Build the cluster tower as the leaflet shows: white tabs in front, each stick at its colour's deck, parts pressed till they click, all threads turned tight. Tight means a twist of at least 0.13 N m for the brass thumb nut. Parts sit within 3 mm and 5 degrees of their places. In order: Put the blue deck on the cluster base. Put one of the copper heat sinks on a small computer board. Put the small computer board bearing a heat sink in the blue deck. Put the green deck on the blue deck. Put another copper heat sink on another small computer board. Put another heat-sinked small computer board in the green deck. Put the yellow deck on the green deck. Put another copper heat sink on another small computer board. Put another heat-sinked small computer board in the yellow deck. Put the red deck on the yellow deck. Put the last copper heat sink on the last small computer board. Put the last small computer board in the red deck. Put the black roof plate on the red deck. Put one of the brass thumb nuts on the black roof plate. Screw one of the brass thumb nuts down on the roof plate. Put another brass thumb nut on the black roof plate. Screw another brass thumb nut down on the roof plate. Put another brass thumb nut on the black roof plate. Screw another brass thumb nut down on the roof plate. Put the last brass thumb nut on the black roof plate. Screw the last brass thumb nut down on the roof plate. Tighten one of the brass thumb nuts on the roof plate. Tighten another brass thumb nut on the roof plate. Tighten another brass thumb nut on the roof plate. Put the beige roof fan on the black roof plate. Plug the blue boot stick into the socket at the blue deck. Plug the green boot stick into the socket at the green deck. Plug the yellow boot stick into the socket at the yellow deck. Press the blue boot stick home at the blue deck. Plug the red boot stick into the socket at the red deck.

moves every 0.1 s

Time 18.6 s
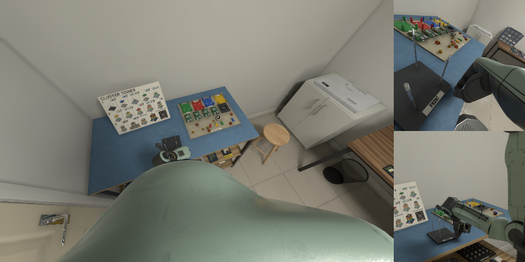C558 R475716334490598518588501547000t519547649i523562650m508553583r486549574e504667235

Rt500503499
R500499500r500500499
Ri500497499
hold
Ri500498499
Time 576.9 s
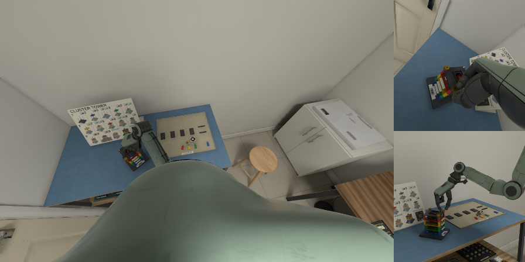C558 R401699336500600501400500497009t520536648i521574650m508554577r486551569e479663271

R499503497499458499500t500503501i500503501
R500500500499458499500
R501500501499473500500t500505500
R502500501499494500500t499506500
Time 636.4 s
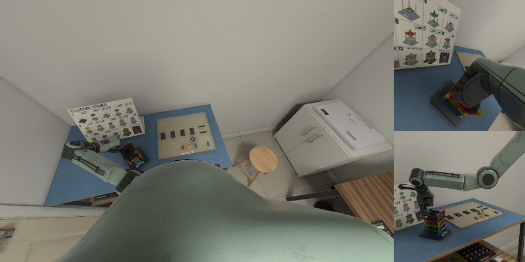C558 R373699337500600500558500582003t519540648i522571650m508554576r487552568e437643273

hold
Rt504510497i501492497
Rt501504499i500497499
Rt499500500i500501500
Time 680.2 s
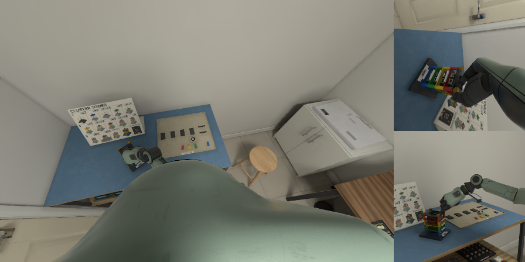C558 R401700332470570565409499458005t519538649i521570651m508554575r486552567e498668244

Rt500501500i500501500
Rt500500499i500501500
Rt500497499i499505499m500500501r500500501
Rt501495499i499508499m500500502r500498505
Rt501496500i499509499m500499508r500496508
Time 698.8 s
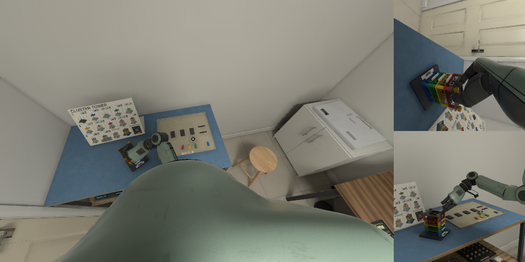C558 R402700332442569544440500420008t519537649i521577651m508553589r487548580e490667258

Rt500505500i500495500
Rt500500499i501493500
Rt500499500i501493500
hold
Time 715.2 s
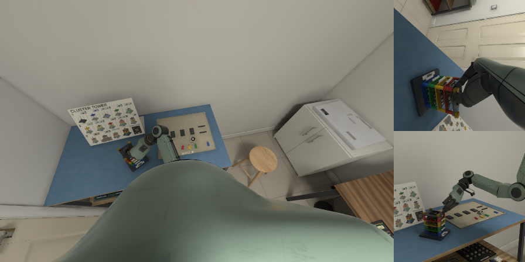C558 R402700332434569530459500409004t519539649i521571650m508552589r487548580e487665267

Rt503531489i504476489m500500496r500500496
Rt504533487i505473488
R500500499500501499500t504529489i505475490m500500496r500500496
R499500498500507499500t503521493i503482494m500500496
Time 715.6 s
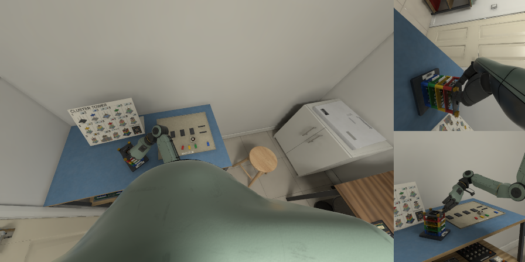C558 R402699332435569531457500410002t522541649i526571650m508553584r487548574e487665267

R499502497500515500500m500500496r500500497
R500504496500519500500t500525491i500480491m500500496r500501497
R498501497500519500500t502527490i503476490m500500496r500501497
R497500497500519500500t504530488i505473488r500501497
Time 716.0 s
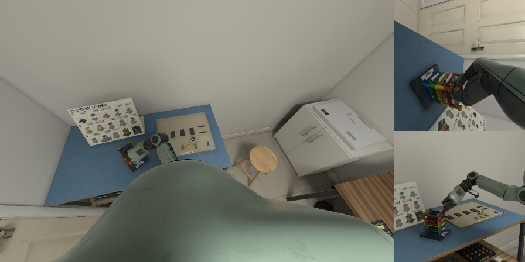C558 R402700332446570547434500425002t519541649i521571650m508553579r487549571e491667257

R497500497501520500500t504531488i505473488m500501497r500501497
R497500497501520500500
R498500497500519500500m500501498r500501498
R498502497500518500500
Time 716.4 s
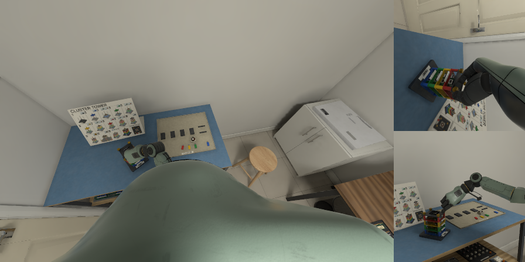C558 R402699332462570561415500447003t520540649i525570650m508554576r487551568e495668248

R498503498500517500500
R499503498500510500500
hold
R500503499501501499500t504532487r500501500
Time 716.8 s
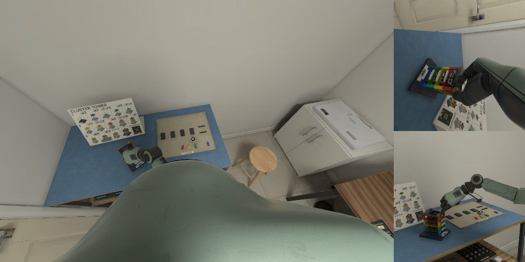C558 R401699332469569565409499458003t520540649i525570650m508554576r487551567e498668244

hold
hold
Rt503525491i500479491
Rt501509498i500493498
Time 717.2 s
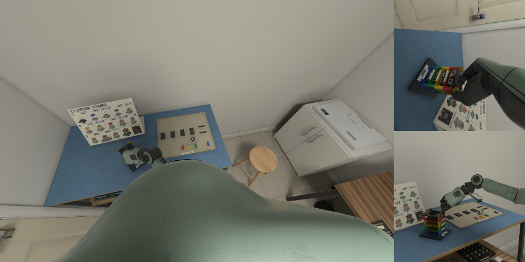C558 R402699332469569566409499458003t520540649i523570649m508554576r487552567e498668244

Rt500499500i501500500
Ri503500500
Rt500499500i501500500
Ri501501500
Rt500498500i501503500
Rt500495499i500507500m500499504r500498503
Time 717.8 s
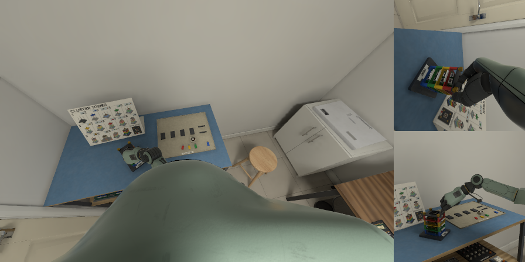C558 R402699332470569566409500458007t520537649i525572650m508554576r487552567e498668244

Ri498508500m500499507r500499506
Rt500498499i498509501m500500507r500499506
Rt499501500i497508501m500500507r500499507
Ri496506501m500500506r500499506
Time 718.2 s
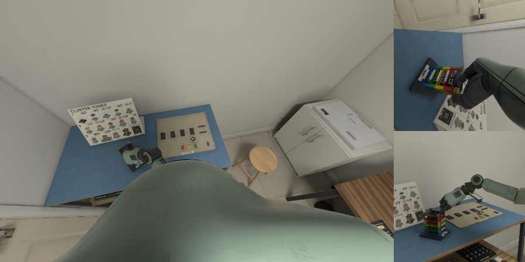C558 R402699332470569566409500458014t520534648i522580650m508553584r487550574e498668243

Ri496504501m500499505r500499505
Rm500500502
Ri499497500m500500502
R500499500500499500500i500495499
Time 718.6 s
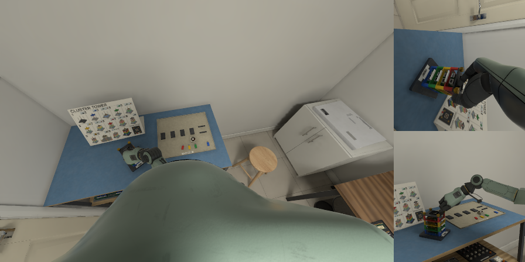C558 R402700331470569566409500458014t519535649i520583651m508552589r487549579e498668243

R501499501500493500500i501495499
R502500501499488500500i500496500
R503500502499485500500
R503500502500484500500
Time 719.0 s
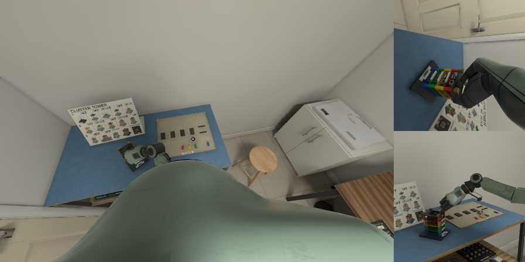C558 R402699331458569559419500442012t519534649i520578651m508552590r487549579e496668247

R502500502500484500500i500499500
R502501502500484499500
R501500502500484499500
R501500503499484500500
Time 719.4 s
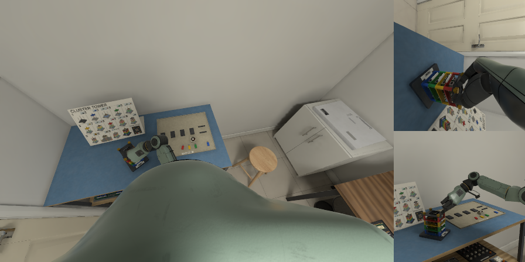C558 R402700332445569547435500424012t519535649i520578651m508552590r487549579e492667254

R501500503499484500500
R502500502500484499500
R502500502500485499500
R501500502499487500500
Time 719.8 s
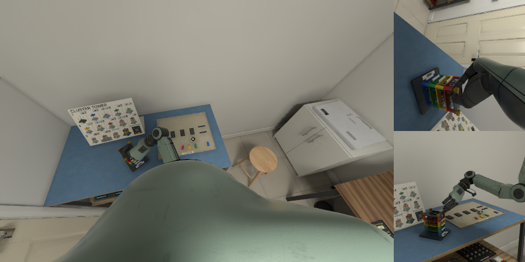C558 R403699332435569533455500411012t519535649i520578651m508552590r487549579e488665264

R500500501499492500500
R500500501500497499500
hold
Rt500502500i500497500
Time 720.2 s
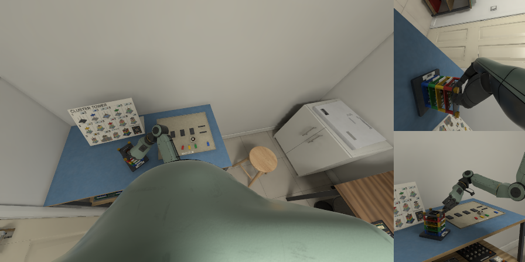C558 R403699332434569529459500409011t519535649i520578651m508552590r487549579e486664268

Rt500505500i501493500
hold
Rt500505500i501493500
Rt500501499i500497499
Rt501511496i502487495m500500498r500500499
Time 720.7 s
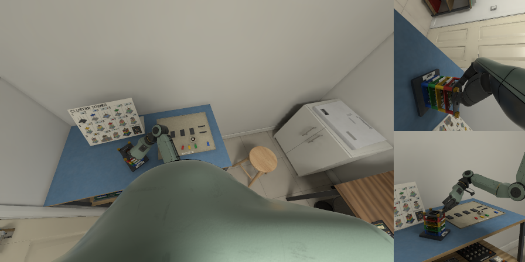C558 R403699332434569529459500409005t519538649i521572651m508552590r487549579e486664268

Rt502522492i504477490m500499496r500500496
Rt503530489i505470487
R500500500500501500500m500500496r500500496
R500500499500508500500m500500496r500500497
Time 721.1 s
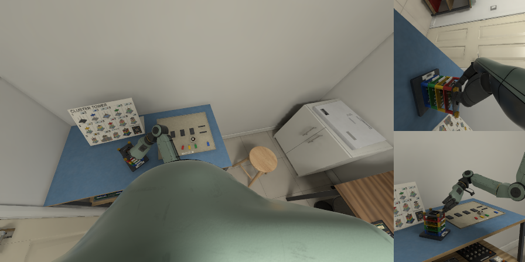C558 R402699332434569530459500409002t521540648i524570650m508552585r487549575e486664268

R500502498500515500500t502528489i503471487m500500496r500500497
R499502497500518500500m500500496r500501497
R499502497500519499500
R498501498501520499500t504529488i504472487m500500496r500501497
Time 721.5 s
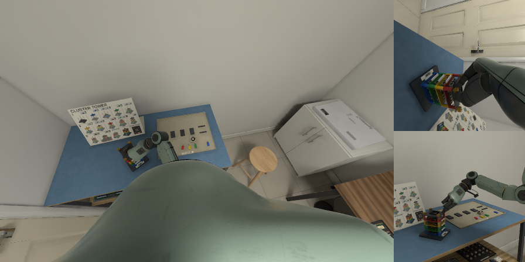C558 R402699332444570544437499422002t519540648i522570650m508552580r487550571e491667258

R498500498501520500500
R498500498501520501500m500501497r500501497
R498501498501520500500
R498501498500519500500
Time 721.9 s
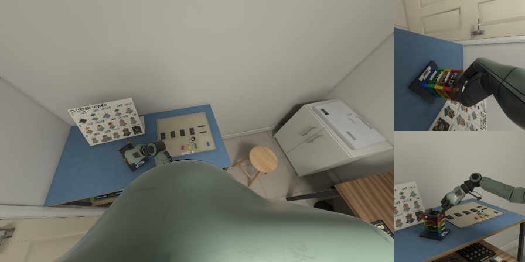C558 R402699332460570559417500444002t520540648i523570650m508553577r487551568e496668248

R499501499500516500500
R499501499501510500500
hold
R501501500
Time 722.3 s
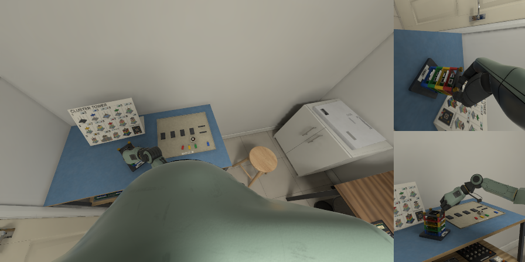C558 R402699332469570565409499458003t520540648i523570650m508553576r487551568e498668244

hold
Rt503522492i502479491m500501499r500501500
Rt501508498i500493498m500501500r500501500
Rt500499500i501500500m500499500r500499500
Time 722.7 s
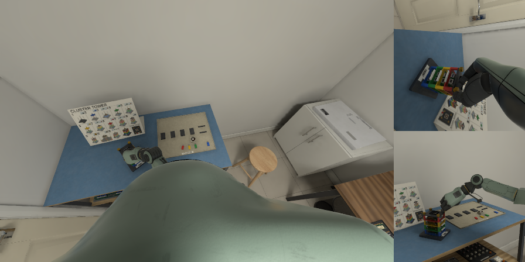C558 R402700332469569565409499458004t519540648i522571650m508554576r487552568e498668244

Ri501500500m500499501r500499500
Rt500499500i501500500
Rt500499500
Rt500497500i500502500
Rt500495500i499506499m500500503r500499503
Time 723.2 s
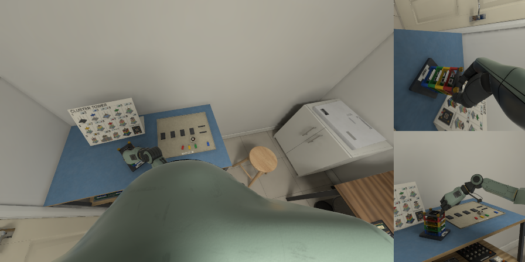C558 R402699332469569565409500458008t519536648i522573650m508553577r487551568e498668244

Rt500497500i498507499m500500507r500499506
Rt500499500i498506499m500498506r500499506
Ri499503500m499500507r500499507
Ri500499500m499500506r500499506
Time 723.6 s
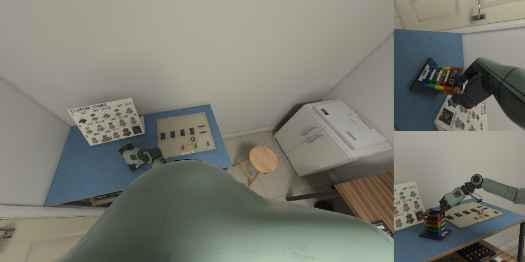C558 R402700332470570565409500458013t519534648i521580649m508552585r487549576e498668244

Ri500498501m500501504
Rm500500503r500500502
hold
R500500500500499500500m500500501
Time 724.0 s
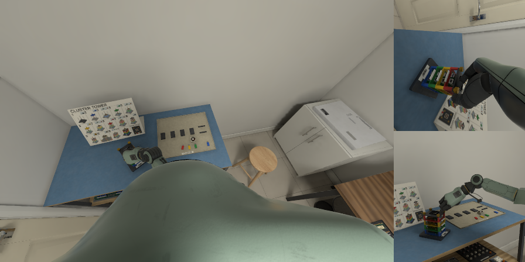C558 R402700332469569565409500458012t519534648i521578650m508552589r487548579e498668244

R501500500500492500500
R502500501500485500500
R503500502500482500500
R503501502500481500500
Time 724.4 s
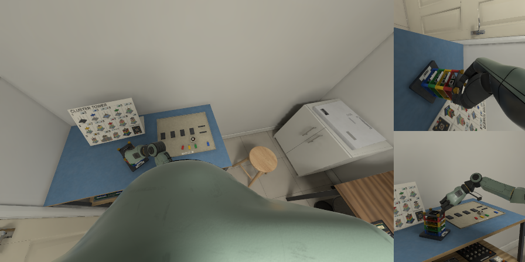C558 R402699331456569557421500439012t519534648i521578650m508552589r487548579e496668247

R503501503500481500500
R502500503499481499500
R502500503499480499500
R501500503500480499500
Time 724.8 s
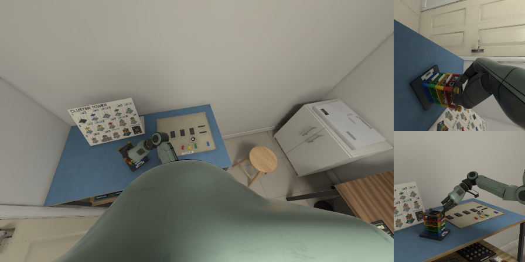C558 R403699332441569542442500418012t519534648i521578650m508552589r487548579e491667258

R501501503500482499500
R501500502499484500500
R501500501499490500500
hold
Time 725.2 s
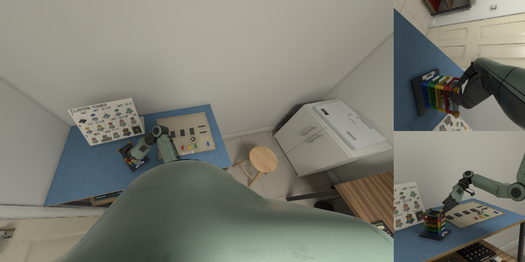C558 R403700332434569529459500409012t519534648i521578650m508552589r487548579e487665267

hold
Rt500501500i500497500
Rt500504500i500494500
Ri501494500
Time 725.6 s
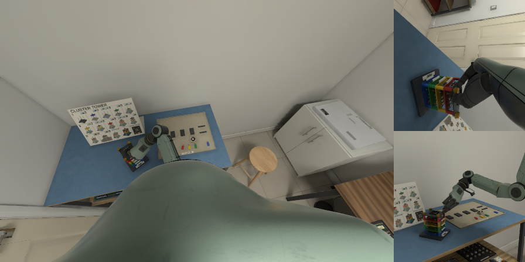C558 R402700332434569530459500409008t519536648i521574651m508552589r487548579e487665268

Rt500504500i501494500
Rt500501500i501494500
Ri500497499
Rt501511497i502487496m500500498r500500499
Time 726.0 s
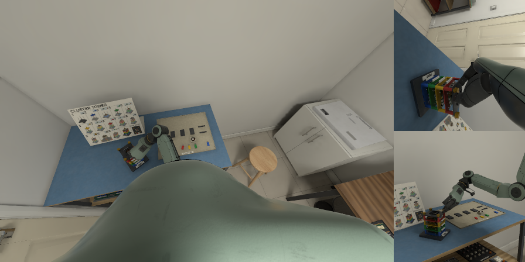C558 R402699332434569529459500409006t519537649i521571651m508552589r487548579e486665268

Rt502522493i504478491m500500496r500500496
R500500501500501500500t502518494i503482493
R500501500500507499500t502519494i504481493m500500496r500500496
R499500498500515499500t502521493i504479491m500500496r500500497
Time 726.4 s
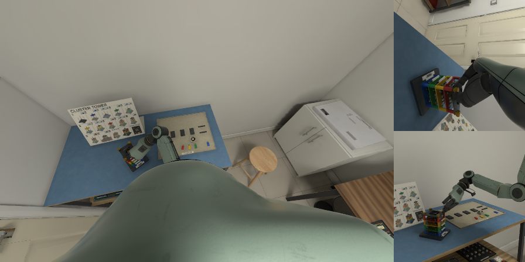C558 R402699332437570534452500412003t520539648i522570650m508552584r487549575e487665266

R499500497500519500500t502523492i504475490m500500496r500500497
R499501498501519500500t503527490i504473488m500500496r500501497
R499500498501519500500t504529489i505473488m500500496r500501497
R498500498501520501500t504528489m500500496r500501497
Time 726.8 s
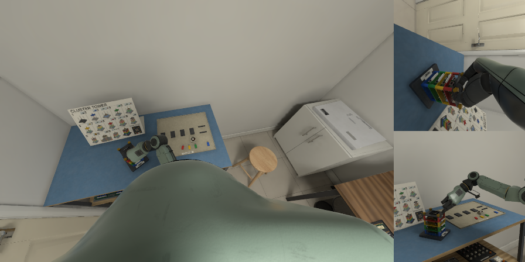C558 R402699332450570551429500430003t519539648i523569650m508552579r487550571e492667255

R498501498501520501500r500501497
R499501498500519500500m500501498
R499502499500519499500
R498502499501517499500m500501499r499501499
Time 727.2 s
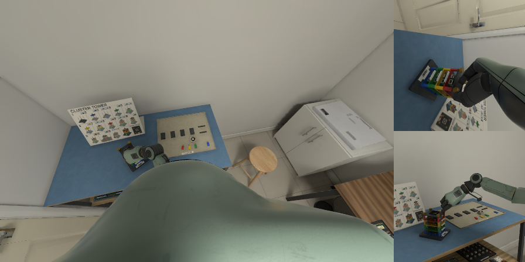C558 R402699332466570563412500453003t520539648i523569650m508553577r487550568e497668246

R500502499501510500500
hold
hold
R501501500t503521492i502479491
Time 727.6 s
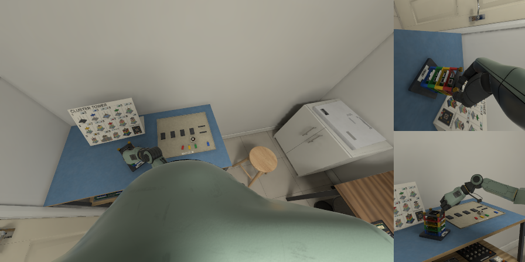C558 R402699331469569565409499458003t520540648i523569650m508554576r486551568e498668244

Rt501507498i500493498
Rt500499500i501500500
Ri501500500
Rt500499500i501500500
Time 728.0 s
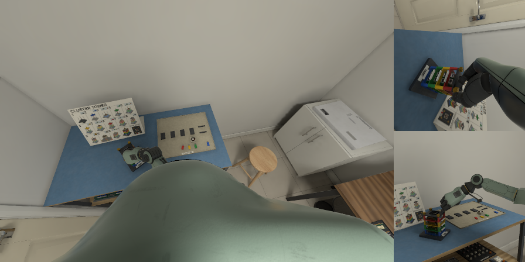C558 R402699332469569565409499458006t520538648i523572651m508554576r486551568e498668244

Ri500500499
Rt500497500i500502500
Rt500496500i499506499m500499504r500499503
R500501500i499507499m500499508r501498507
Rt500499500i498506499m500498509r501497508
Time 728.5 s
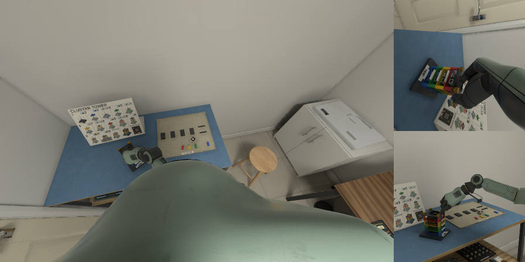C558 R402699331469569565409500458010t519535648i522575650m508553579r486551569e498668244

Ri498504500m500500507r500499507
Rm500500505r500500505
Ri500499501r500500503
Ri500497501m500500502r500500502
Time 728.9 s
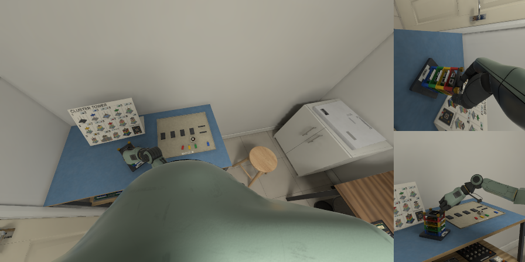C558 R402700331470570565409500458013t519534648i520581650m508552588r487549579e498668244

hold
R500500500500499500500
R501500500500493500500
R503500501500486500500
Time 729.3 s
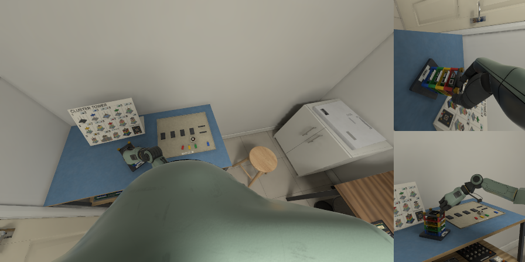C558 R402700331467569564411500454012t519534648i520578650m508552589r486549579e498668244

R503500502500482500500
R503500503500481500500
R502500503500480500500
R502501502500480499500
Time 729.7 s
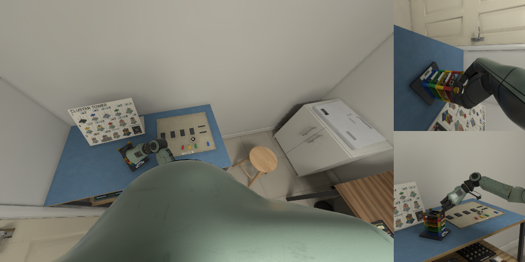C558 R402699331449569552428500430012t519534648i520578650m508552589r486549580e493667252

R502501503499481499500
R502500503499481499500
R501500503500482499500
R501500503500484499500
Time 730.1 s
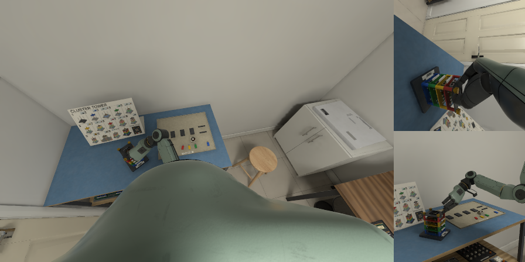C558 R403699332437569536451501413012t519534648i520578650m508552589r486549580e488666263

R500500501499490499500
R500500500
hold
R500500499500500500500i500497500
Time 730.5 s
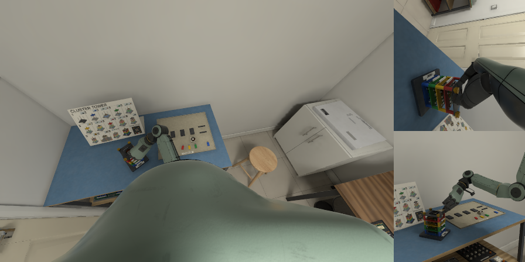C558 R403700332435570530459500409012t519534648i520578650m508552589r486549580e487665267

R500500500t500504500i501494500
Ri501494500
Ri501494500
Rt500503501i501494500
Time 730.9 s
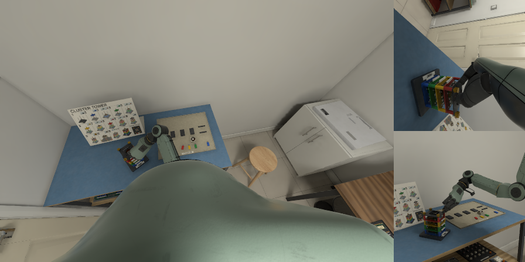C558 R403699332434569530459500409006t520537648i521573651m508552589r486549580e486665268

Rt500499500i500497499
R500501500t501511497i502487495m500500499r500500498
Rt502522492i504477490m500500496r500500496
R500501500500501500500t503526490i505473488
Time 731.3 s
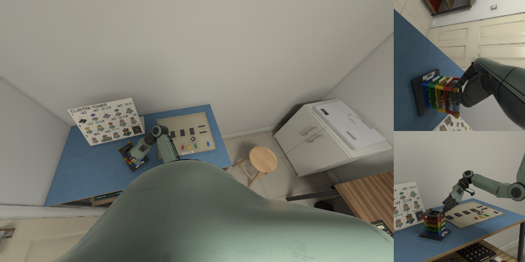C558 R403700332434569530459500409003t520539648i521570650m508552588r486549577e487665268

R500501499500508500500t503528489i505472487m500500496r500500497
R499500498500515500500m500500496r500500497
R499501498500518500500m500500496r500500497
R499502498500519500500i503473488m500500496r500501497
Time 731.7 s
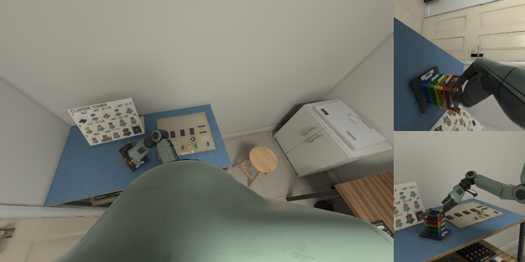C558 R402699332441569541443499418003t520539648i524569650m508552582r486549573e490666260

R499502498501520500500m500500496r500501497
R499501498501520499500
R499501498501520499500t504528489m500501497r500501497
R499501499501520500500
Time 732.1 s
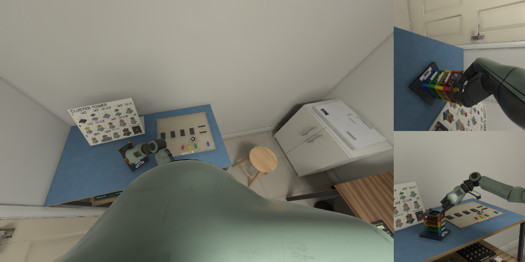C558 R402699332456570556421500438003t519539648i523569650m508553578r486550570e495668249

R499501499501519500500
R499501499501517500500m500501499r500501498
R500501499501510500500
hold
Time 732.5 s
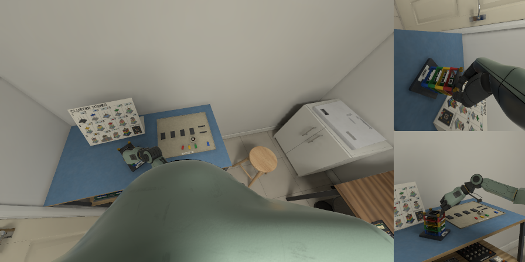C558 R402699332470569565409500458003t520540648i523569650m508554576r486551567e498668244

R501501500
hold
Rt503521493i502479492
Rt501507498i500493498
